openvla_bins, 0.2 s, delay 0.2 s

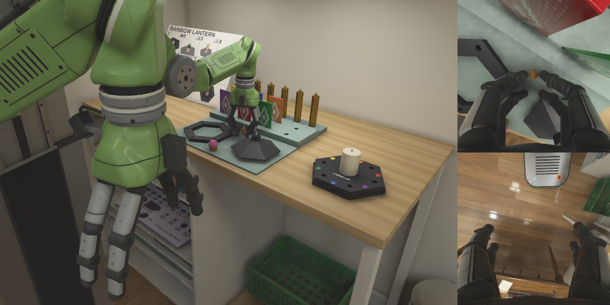R -91 96 410, -1 89 46, 45 -41 79, 126, tips 18 -74 147, 18 74 147, -18 74 147, -18 -74 147. L 47 -72 1165, -1 89 46, 98 10 -17, 17, tips 19 16 147, 18 -17 147, -18 -17 147, -18 17 147. Base. Camera 501, 1 -89 -46

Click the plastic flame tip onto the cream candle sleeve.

128 128 128 128 128 128 255 128 128 128 128 128 128 128 128 128 128 128 128 128 128 129 128 128 128 22 128 130 127 128 126 127 128 131 128 128 125 128 128 128 128
